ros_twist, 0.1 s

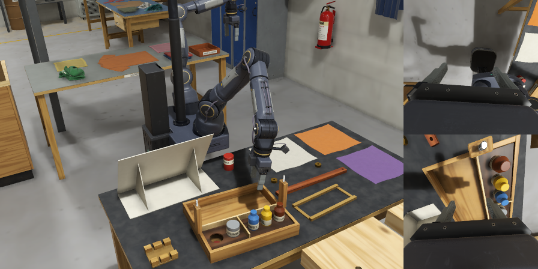R 37 -647 175, -13 4 -99, -23 -97 -1, 75. L 408 272 482, 0 0 -100, 0 -100 0, 110. Base. Camera -620 -1711 1060, 33 81 -48, 92 -40 -4

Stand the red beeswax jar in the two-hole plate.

right_twist: {linear: {x: 0.025, y: 0.207, z: 0.014}, angular: {x: 0.08, y: 0.23, z: -0.36}}
right_gripper: {position: 0.075}
left_twist: {linear: {x: 0.000, y: 0.000, z: 0.000}, angular: {x: 0.00, y: 0.00, z: 0.00}}
left_gripper: {position: 0.110}
cmd_vel: {linear: {x: 0.000, y: 0.000}, angular: {z: 0.00}}
